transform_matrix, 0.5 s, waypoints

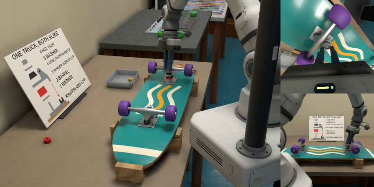R 562 61 961, -19 17 -97, -98 -8 18, 18. Base. Camera -651 718 1489, 83 -36 -43, -41 -91 -3
matrix: 0.044 -0.980 -0.194 0.562 -0.982 -0.078 0.171 0.061 -0.182 0.183 -0.966 0.961; gripper: 0.018
base: 0.000 0.000 0.000

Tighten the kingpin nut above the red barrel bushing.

matrix: 0.831 -0.521 -0.195 0.557 -0.495 -0.852 0.170 0.057 -0.255 -0.044 -0.966 0.964
